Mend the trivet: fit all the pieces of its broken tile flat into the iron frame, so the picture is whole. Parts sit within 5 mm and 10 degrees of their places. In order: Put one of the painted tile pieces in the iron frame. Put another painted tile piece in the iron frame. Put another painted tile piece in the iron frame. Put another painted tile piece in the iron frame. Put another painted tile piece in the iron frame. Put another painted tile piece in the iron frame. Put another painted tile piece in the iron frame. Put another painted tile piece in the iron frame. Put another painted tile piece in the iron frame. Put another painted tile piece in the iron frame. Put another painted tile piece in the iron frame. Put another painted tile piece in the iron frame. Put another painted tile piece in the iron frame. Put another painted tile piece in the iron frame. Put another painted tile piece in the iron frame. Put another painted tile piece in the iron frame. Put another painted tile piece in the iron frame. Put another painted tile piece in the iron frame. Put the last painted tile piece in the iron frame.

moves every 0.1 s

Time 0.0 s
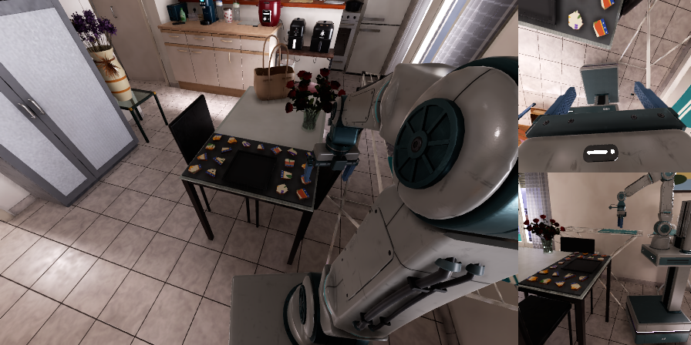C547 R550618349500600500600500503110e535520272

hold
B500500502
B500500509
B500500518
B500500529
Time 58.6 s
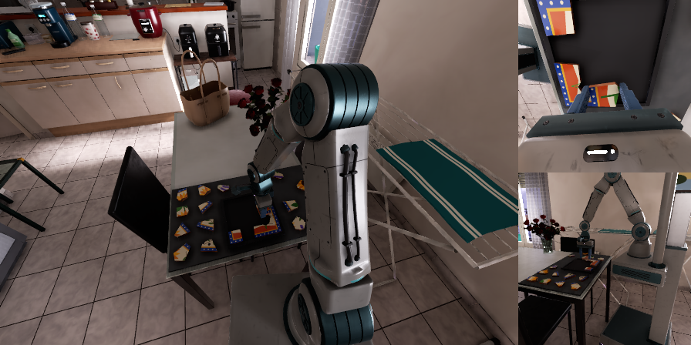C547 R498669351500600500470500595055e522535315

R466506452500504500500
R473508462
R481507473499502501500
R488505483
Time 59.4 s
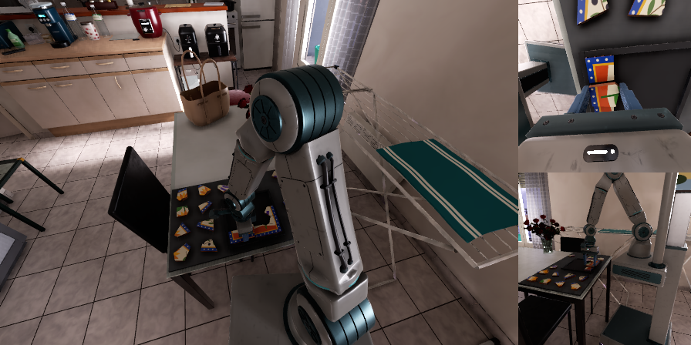C547 R485673333500600500475500597055e509534309

hold
R500499500
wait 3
R500500500
R500501500
R500502500
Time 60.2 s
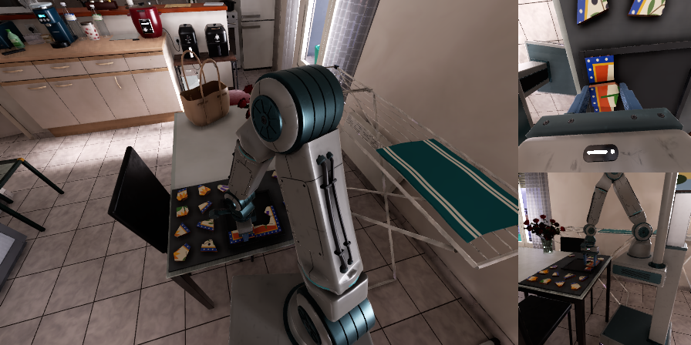C547 R485673333500600500475500597055e509534309

R500504500
R500505500
R500504499
R500502498
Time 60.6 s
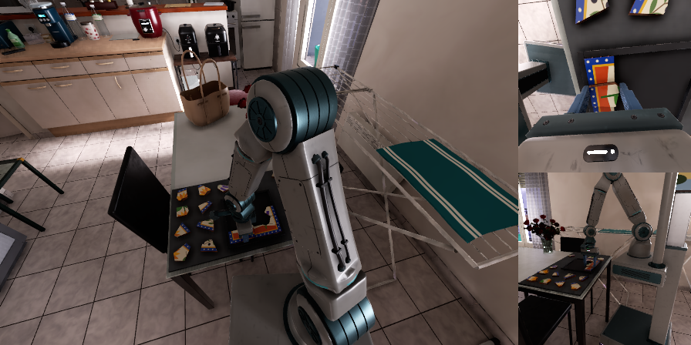C547 R485675332500600500475500597055e508535310

R500501498
R500501499
R500501500
R500501500500500500510
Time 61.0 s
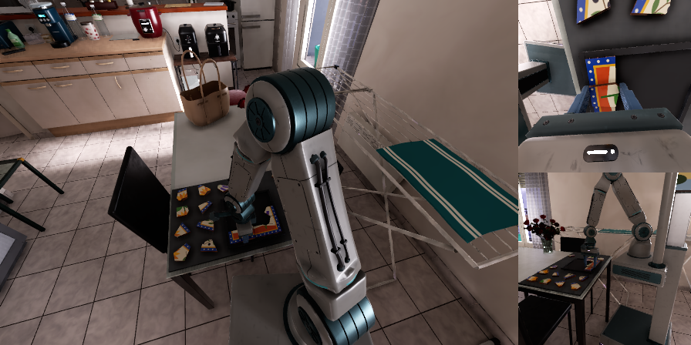C547 R484676332500600500475500597055e508535311

R500500500500500500505
hold
hold
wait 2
R500494500
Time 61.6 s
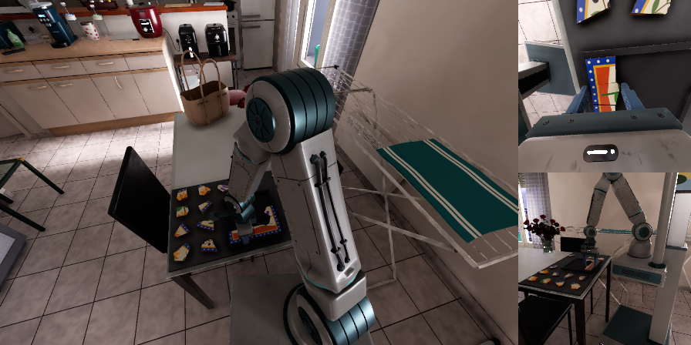C547 R484676332500600500475500597060e508535311

R499488501500501500500
R494482505500505500500
R487481511500511500506
R473487521500522500500
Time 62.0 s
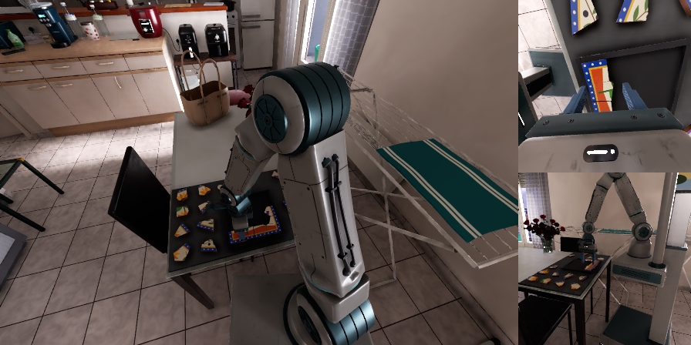C547 R481669335500600501485499599066e510533307

R462495529499532500500
R455500535499537500500
R454501536500539500500e465519509
R454501535500539500500e463521508
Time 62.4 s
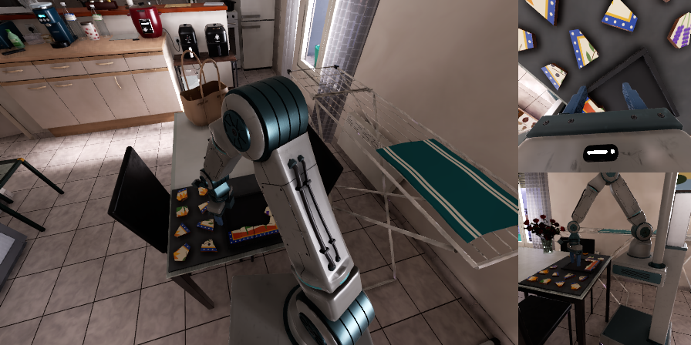C547 R463668349500600500537500593066e499538310

R454502535500538500500
R458507534500535500500
R462512530501532500500
R470514523501525500500
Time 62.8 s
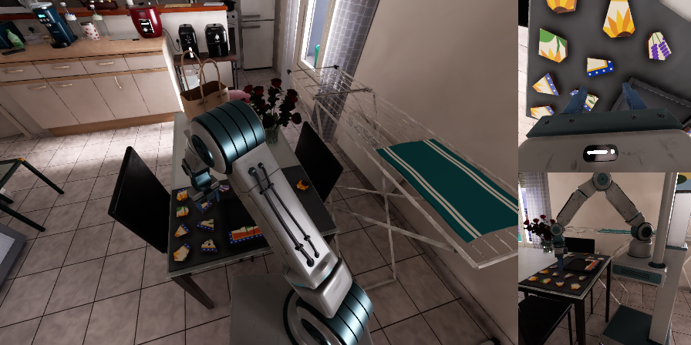C547 R446672362500600500576500565066e485549314

R478512516501518501500
R488509510500511501500
R493506506500506501500
R497503503500503500500
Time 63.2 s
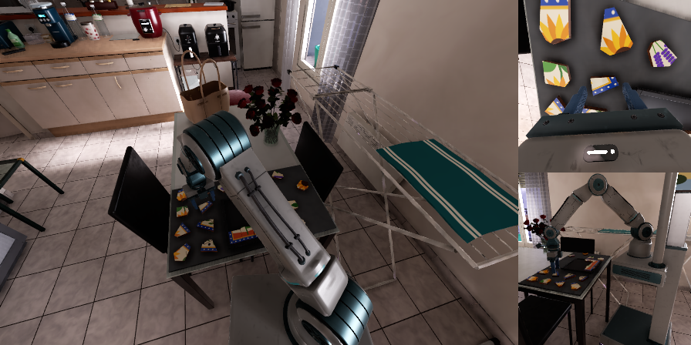C547 R441675366500600500585500553066e480556317

hold
hold
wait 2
R501506500
R501512500
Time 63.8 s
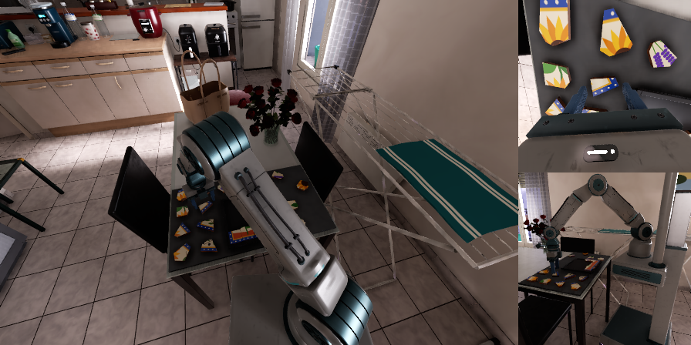C547 R441676366500600500585500553066e479556317

R501515500
R501512500
R500507500
hold
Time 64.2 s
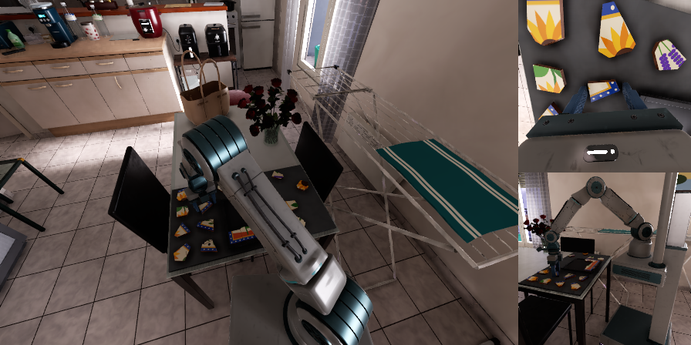C547 R441681366500600500585500553066e478559319

hold
R501500500500500500486
R501500500
hold
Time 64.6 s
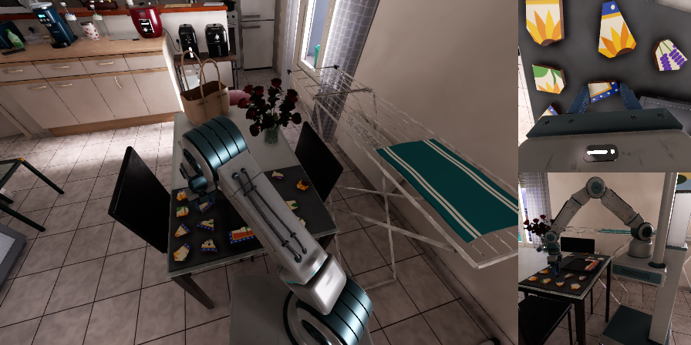C547 R441681366500600500585500553056e478559319

hold
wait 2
R500492500
R500483500500499500500
R503474500500493500500
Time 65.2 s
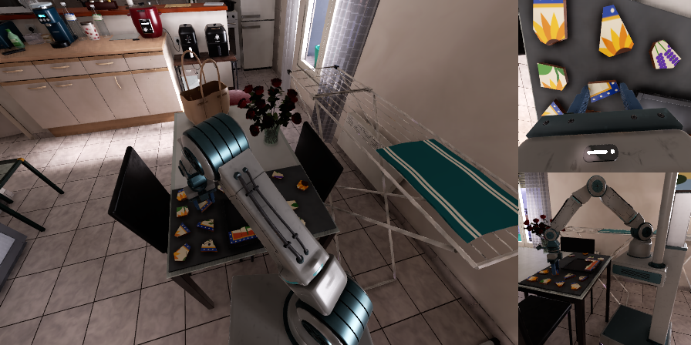C547 R442677366500600500584500554056e479557318

R506472501500484500500
R510479501500473500500
R513489501500464500500
R515496502500458500500
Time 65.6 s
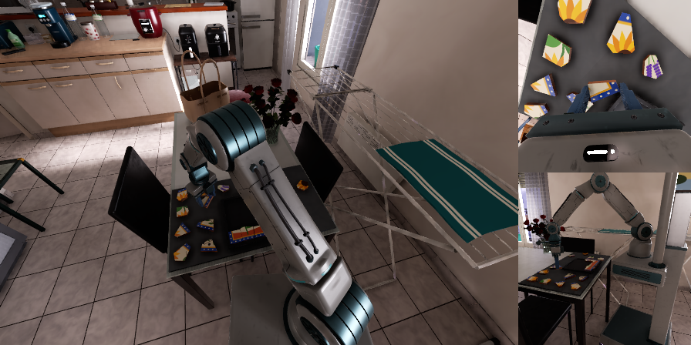C547 R446669367500600500556500583056e486551318

R517499502500456500500
R517499502500455500500
R516499502500454500500
R516500502500454500500
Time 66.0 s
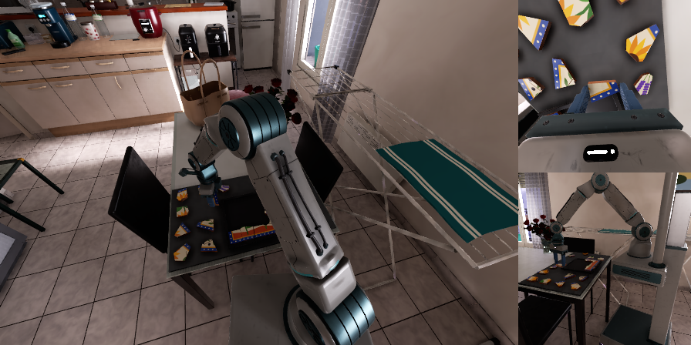C547 R452669368500600500494500600056e495549323

R517500501500454500500
R517500501500454500500e520497509
R517500502500455500500e520498509
R516502501500455500500e521500510
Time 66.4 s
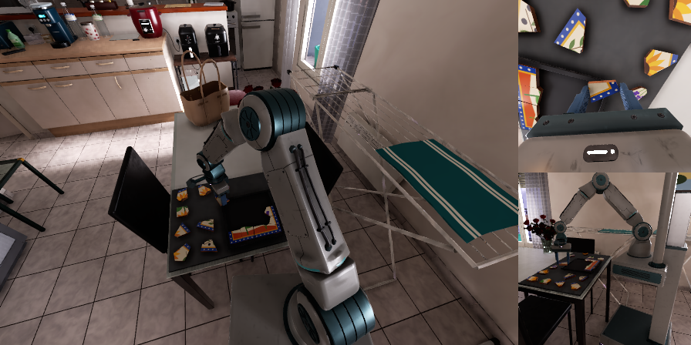C547 R458669368500600500442500581056e503549327

R516505501500455500500e521502511
R515506501500457500500e519503511
R514506502500462500500e517504511
R511505501500470501500e514504509
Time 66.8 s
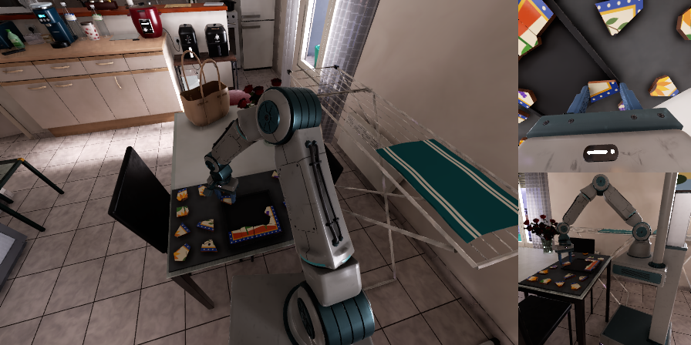C547 R465672368500600500404500529056e511550331

R508505500500478501500
R505504500500487500500
R503502501500493500500
R501501500500497500500
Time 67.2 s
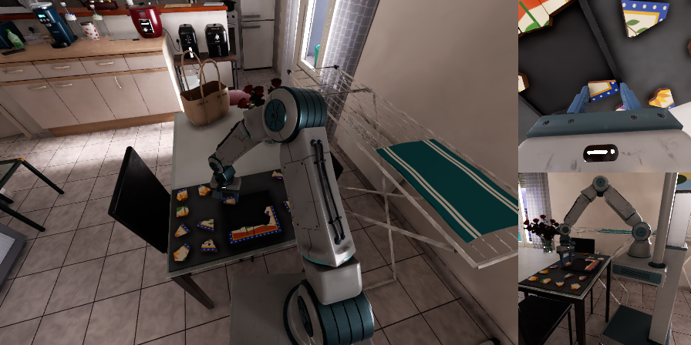C547 R467673369500600500401500511056e514551333

hold
R500500500
hold
hold
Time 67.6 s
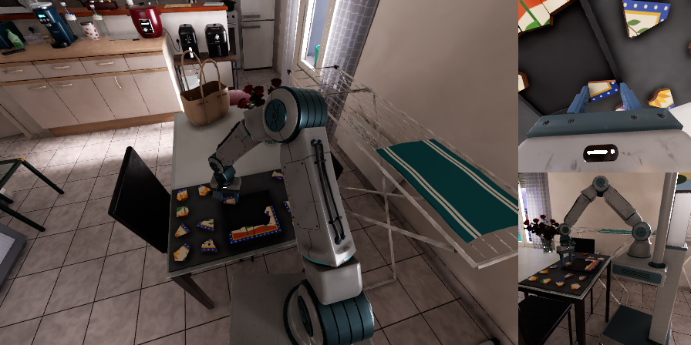C547 R467673369500600500401500511056e514551333

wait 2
R501501500500499500500
R501502499
R501504499
R500505500
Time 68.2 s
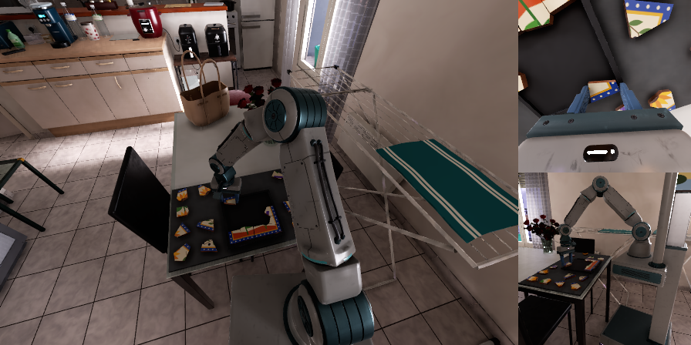C547 R467674368500600500401500510056e514551334

R500506500
R500505501
R499504501
R499503501
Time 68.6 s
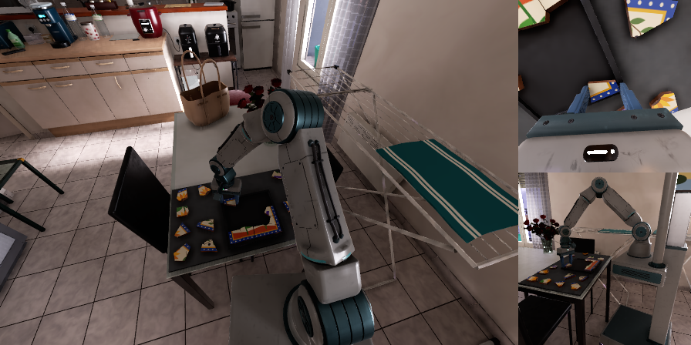C547 R467677369500600500401500510056e514552335

R499503500
R500502500
R500502501500500500510
R500501501500500500505
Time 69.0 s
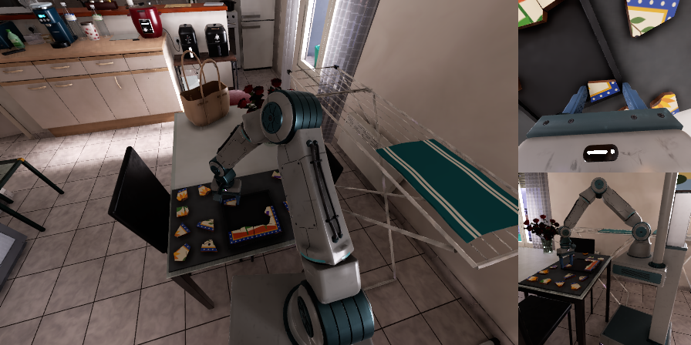C547 R467677369500600500401500510066e513553335

hold
R501500499
hold
hold
R500500500
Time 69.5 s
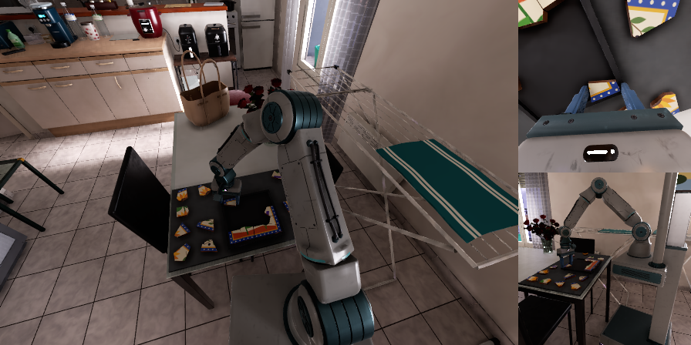C547 R467677369500600500401500510061e513553335

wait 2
R500494500
R499488499
R494482495500501500500
R485481489500502500500
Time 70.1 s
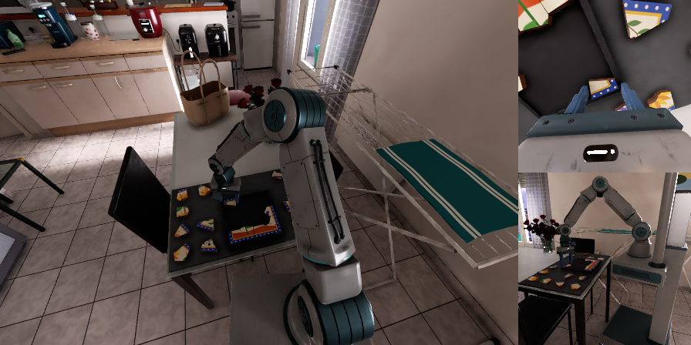C547 R466673368500600500401500511061e514551333

R467487476500504500500
R451494463500505499500
R442499456500506499500
R443501456500507500500
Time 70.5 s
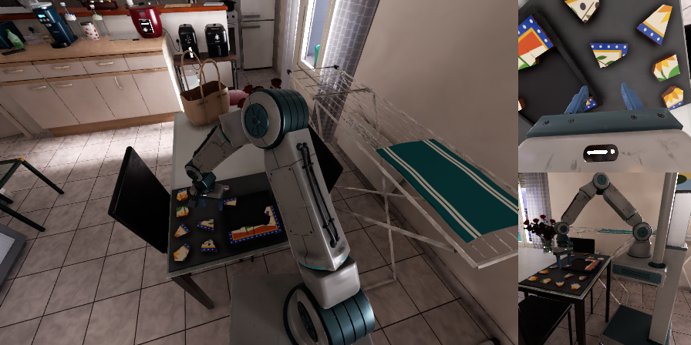C547 R449670355501600500402500517061e503549327

R449505460500507500500
R454508464500506500500
R463510472500504500500
R473510479500503500500
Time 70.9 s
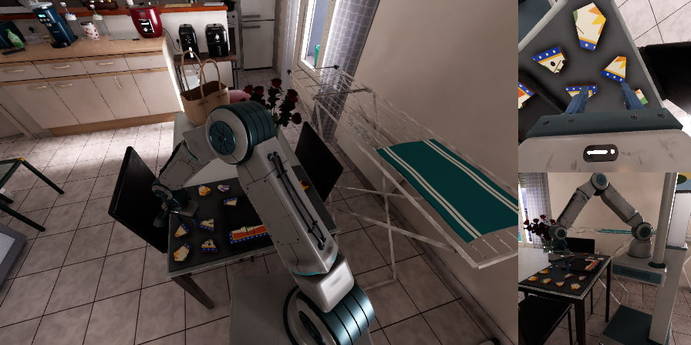C547 R430673341501600500403501525061e489553322

R485508488
R491506494500501501500
R497503498
R499501499
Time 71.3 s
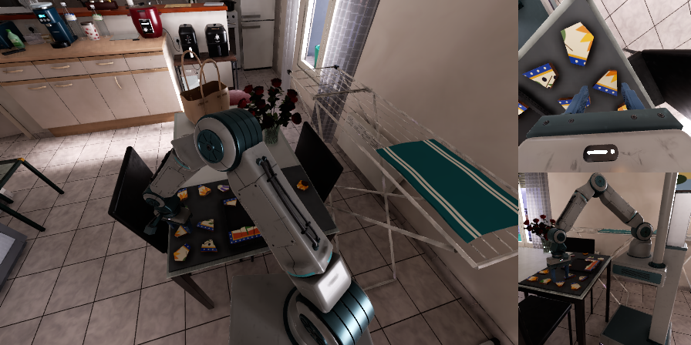C547 R425675338500600500404500527061e484555321

hold
hold
hold
R500506500
R500512499
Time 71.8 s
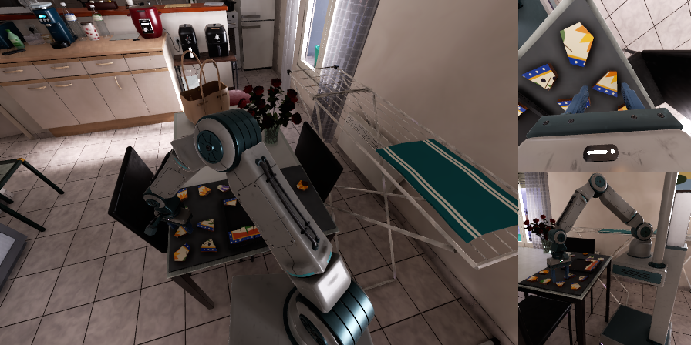C547 R425677337500600500404500527061e484555321

R500514499
R500511499
R500507500
hold
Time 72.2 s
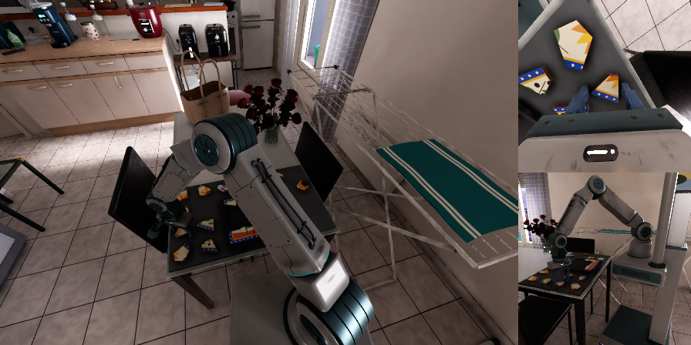C547 R425681337500600500404500527061e482558322

hold
R500500500500500500488
hold
hold
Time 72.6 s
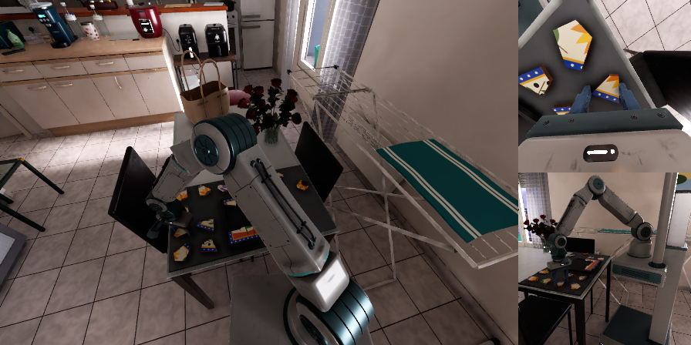C547 R425681337500600500404500527051e482558322

hold
hold
R501500500500500500496
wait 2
R500500500
R500499500
R500492500
R501483500500501500500
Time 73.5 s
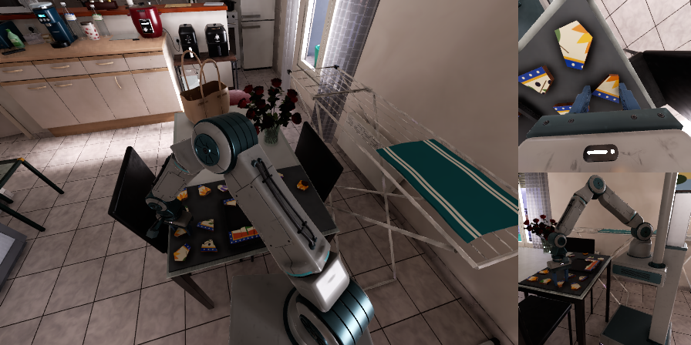C547 R425680337500600500404500527051e482558322

R503475501500508500500
R506472503500517500500
R511479507499529500500
R515488509499538500500
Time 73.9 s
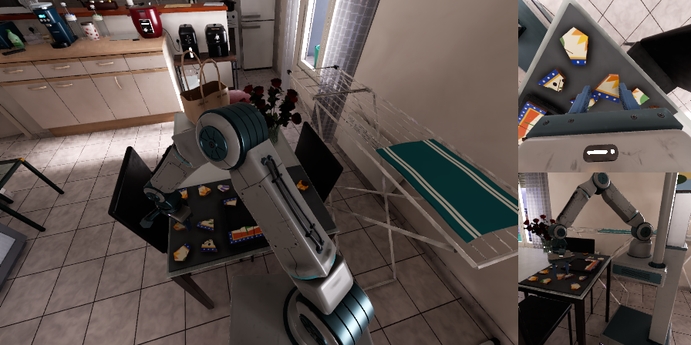C547 R428670339500600500416500554051e487551318

R518496511500545500500
R519498511500548499500e499491487
R520500511500549499500
R519500511500549500500
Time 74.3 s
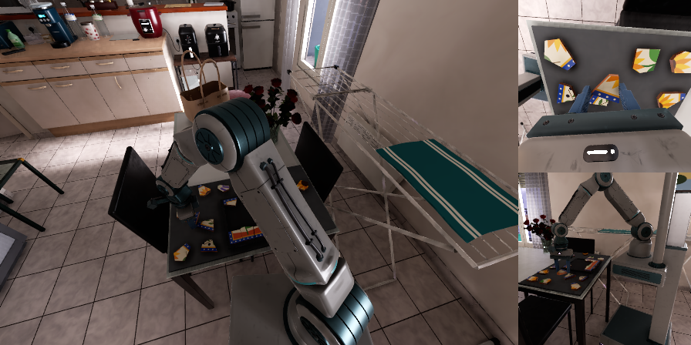C547 R435669343500600499461501592051e487547314

R519500511500549500500
R519499511500549500500
R520500512500549500500
R520500511500549500500
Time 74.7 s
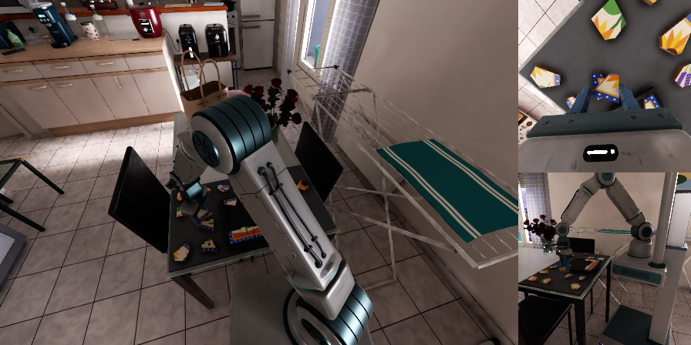C547 R444669348500600500537501593051e487545311

R519500511500549500500
R519500511500549500500
R519499511500550500500
R520499511500550499500
